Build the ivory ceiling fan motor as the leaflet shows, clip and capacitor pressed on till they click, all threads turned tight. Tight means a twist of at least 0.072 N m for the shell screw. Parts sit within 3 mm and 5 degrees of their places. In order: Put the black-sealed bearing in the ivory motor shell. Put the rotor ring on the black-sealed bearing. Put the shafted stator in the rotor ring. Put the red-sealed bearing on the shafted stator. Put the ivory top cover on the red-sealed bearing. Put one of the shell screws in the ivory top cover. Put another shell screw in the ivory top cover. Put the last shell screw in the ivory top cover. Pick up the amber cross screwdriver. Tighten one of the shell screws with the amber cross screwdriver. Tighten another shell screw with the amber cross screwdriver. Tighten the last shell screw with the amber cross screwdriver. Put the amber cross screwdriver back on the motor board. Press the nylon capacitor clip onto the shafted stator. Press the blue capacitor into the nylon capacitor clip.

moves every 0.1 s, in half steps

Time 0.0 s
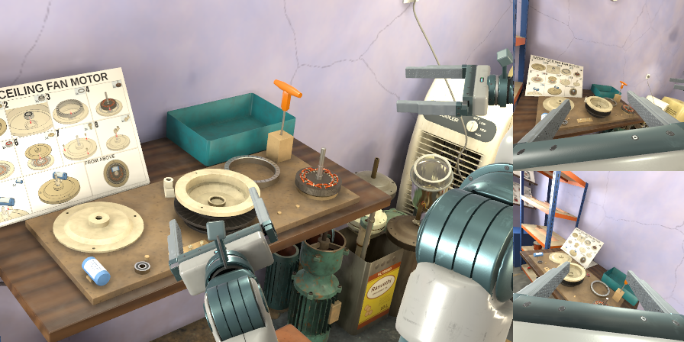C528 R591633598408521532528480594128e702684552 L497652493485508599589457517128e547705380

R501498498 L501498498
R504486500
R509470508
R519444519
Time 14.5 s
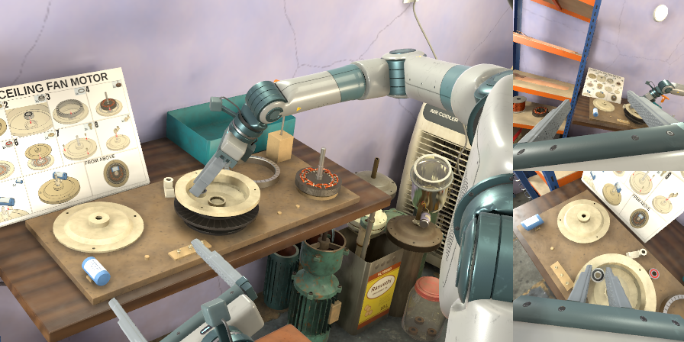C528 R487701590450586508518500598031e596631617 L479652447447508584575457551128e570705364

R583512583500552500500
R559530557501540498500
R532538531501526498500
R513532510
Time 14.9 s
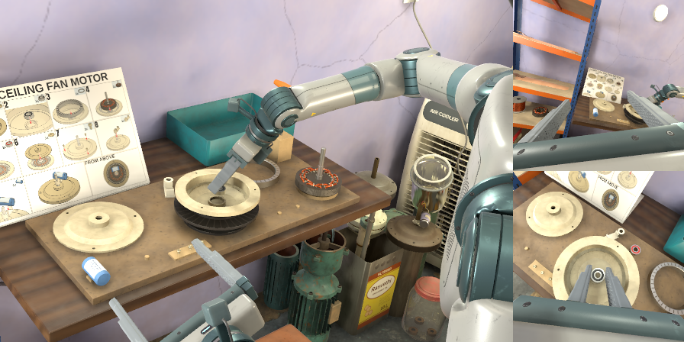C528 R496705600454587519538500592031e605630619 L479652447447508584575457551128e570705364

R503518502
hold
hold
hold
hold
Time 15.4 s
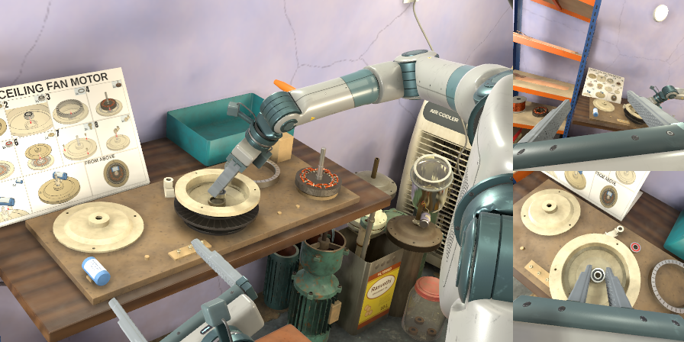C528 R496707600454587520539500592031e604632618 L479652447447508584575457551128e570705364

R499498495
R495498492
R495502492
R496508495
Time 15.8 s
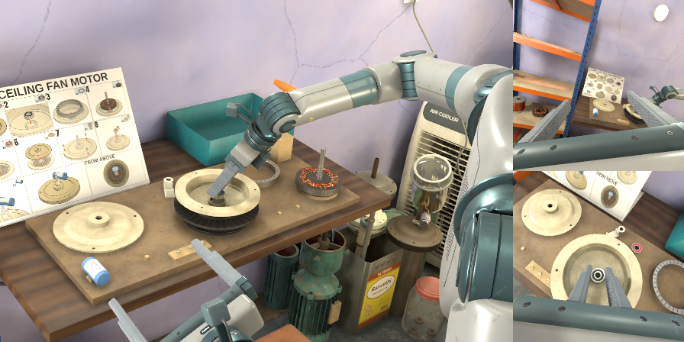C528 R496707599454587519539500592031e604632618 L478652447447508584575457551128e570705364

R499512497
R501516498
R503516499
R503514499
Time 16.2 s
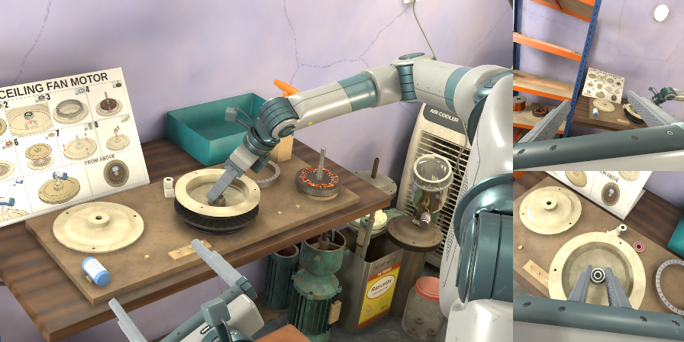C528 R495710599454587519539500592031e603633618 L478652447447508584575457551128e570705364

R503510499
hold
R502500497
hold
hold
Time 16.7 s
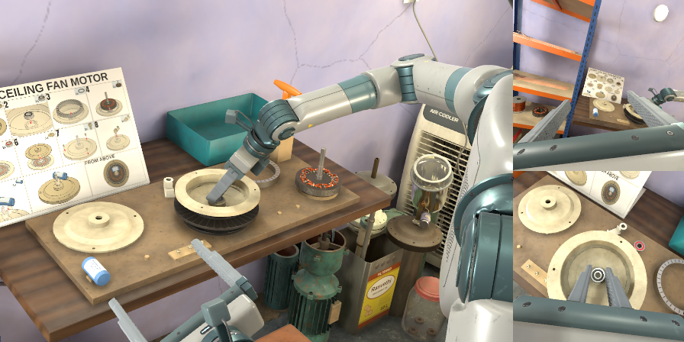C528 R496711599454587519539500592031e603634618 L479652447447508584575457551128e570705364

hold
R501498498500500500513
hold
hold
hold
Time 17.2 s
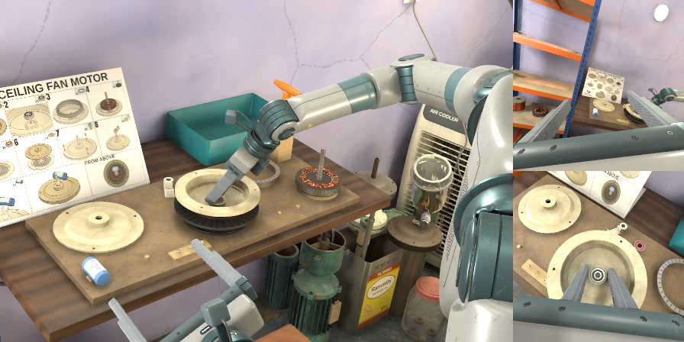C528 R496711599454587519539500592044e603634617 L478652447447508584575457551128e570705364

R504486498
R510468495
R517442499500504500526
R523418512500510500500
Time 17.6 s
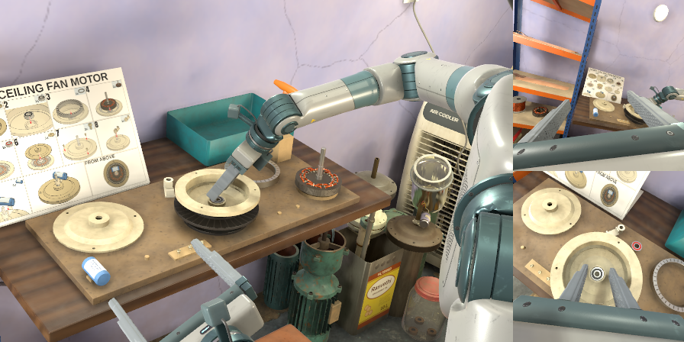C528 R497706599454587520540500592064e604632618 L478652447447508584575457551128e570705364

R528416538498516499500
R536436576499524497500e534454514
R544466604498528496500
R547484622498530496500
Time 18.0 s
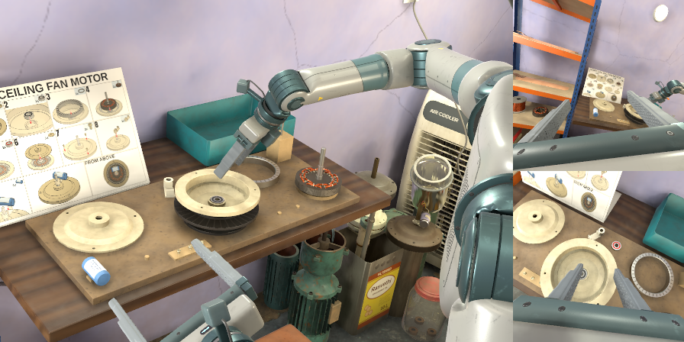C528 R503697611458588525552500586070e610626620 L478652447447508584575457551128e570705364

R550494626498528496500
R550496629498526496500
R552496630498526496500
R550498629498526496500
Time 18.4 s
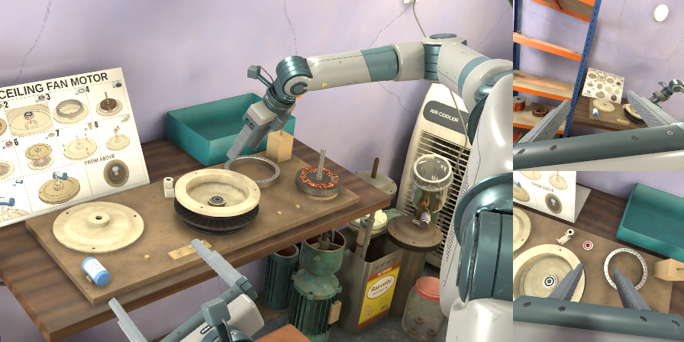C528 R511697632464589529564501577070e617622621 L479652448447508584575457551128e570705364

R550508626499528497500
R548524621499530497500
R543550599499532497500
R531580565499530497500
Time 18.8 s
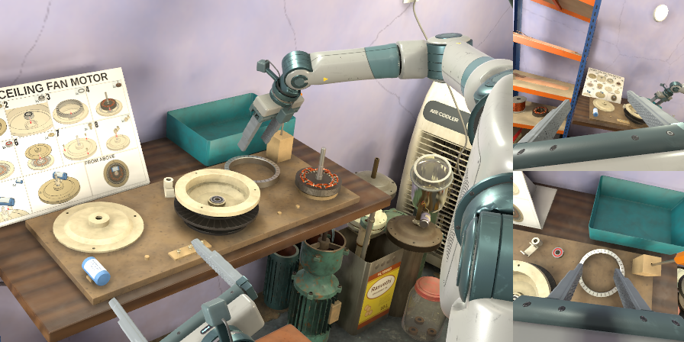C528 R517700650470590532574501567070e620621621 L479652448447508584575457551128e570705364

R518592532499524497500e468534495
R507586511499516497500e471530494
R503560502500510500500
hold
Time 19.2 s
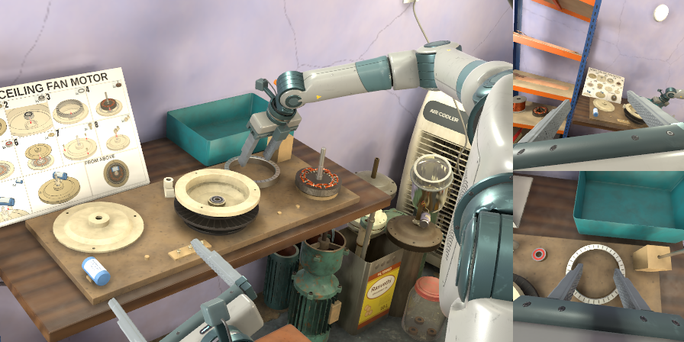C528 R520715654475591534582500558070e616626620 L478652448447508584575457551128e570705364

R504512498
hold
hold
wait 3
R499496497
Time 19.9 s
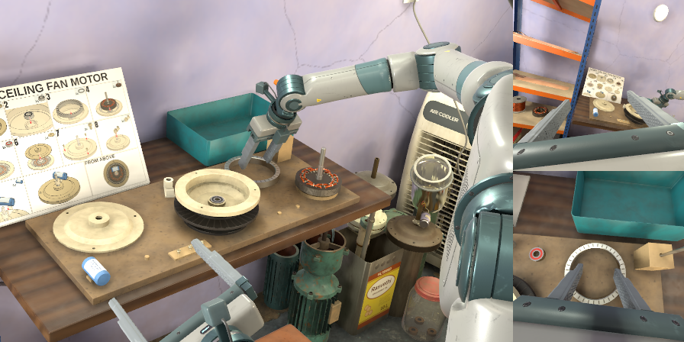C528 R520716654475590535582500557070e616627620 L479652448447508584575457551128e570705364

R498494496
hold
hold
R501496498
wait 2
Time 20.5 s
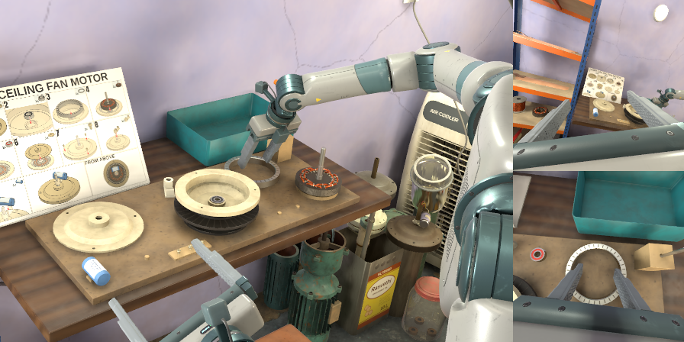C528 R519716654475590535582500558070e616627620 L479652448447508584575457551128e570705364

R499510497
R496524495
R496536495
R498534496
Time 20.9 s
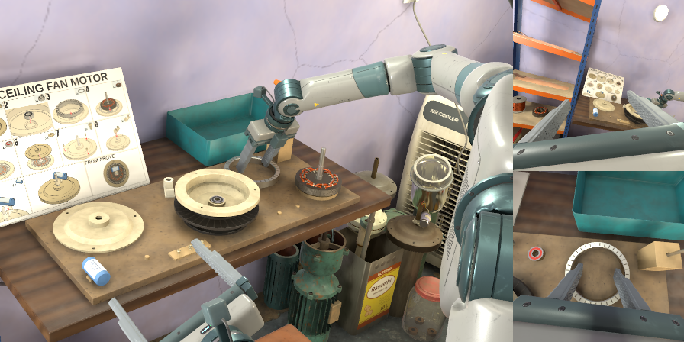C528 R519719653475590535582500558070e615628620 L479652447447508584575457551128e570705364

R501524498
R502512497500500500540
R500500496500500500540
R499494497500500500540
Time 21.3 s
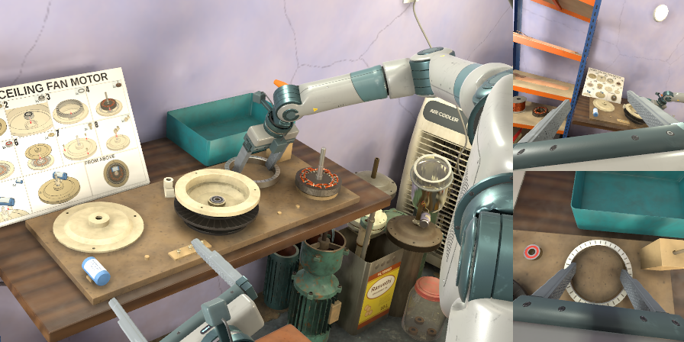C528 R519723653475590535582500557100e614630619 L479652448447508584575457551128e570705364

R501494498500500500516
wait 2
R501490498
R501470498
R501444498
R499408497
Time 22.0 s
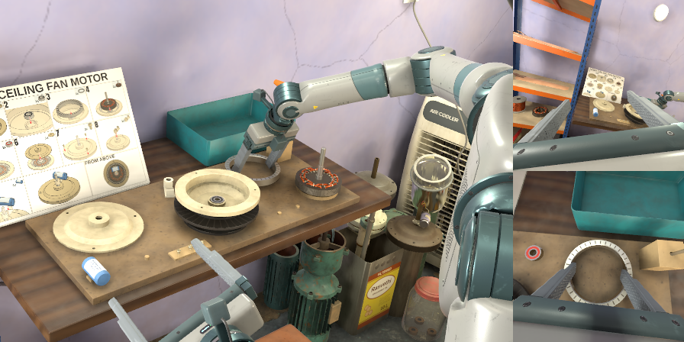C528 R518720654475591534582500558100e615629620 L478652448447508584575457551128e570705364

R499384490
R490380463
R476392432
R461424399
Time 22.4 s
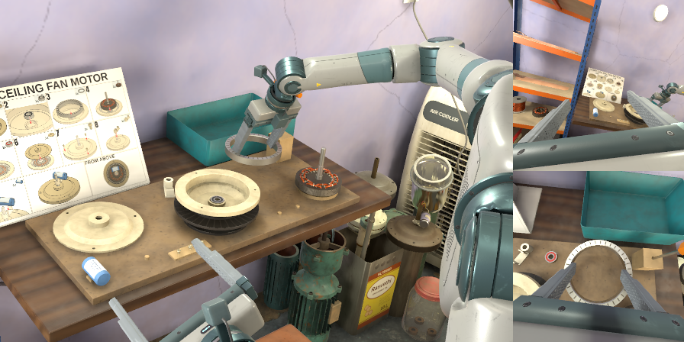C528 R517703649475591534582500557100e617623621 L479652448447508584575457551128e570705363

R453454378e453504497
R448478366e439516493
R447490360e429522490
R448492358e422528486
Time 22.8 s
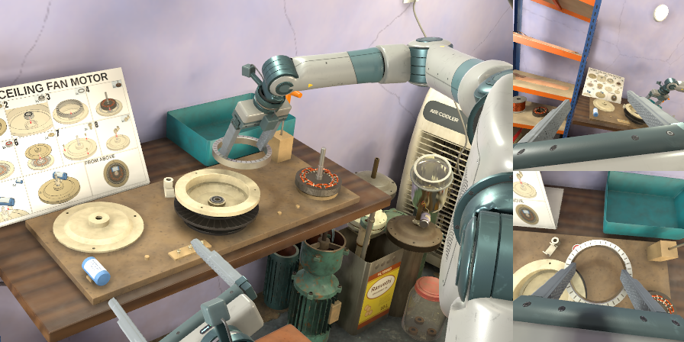C528 R510698632476591535582500557100e608625620 L478652448447508584575457551128e570705364

R448494358e415530481
R449494361
R451498369
R462510397
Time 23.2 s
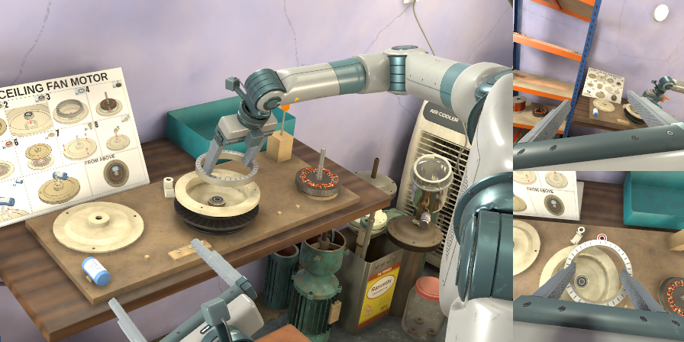C528 R500698608476591535582500557100e595630617 L478652448447508584575457551128e570705364

R477520430
R490518463
R497508482500498500500
hold
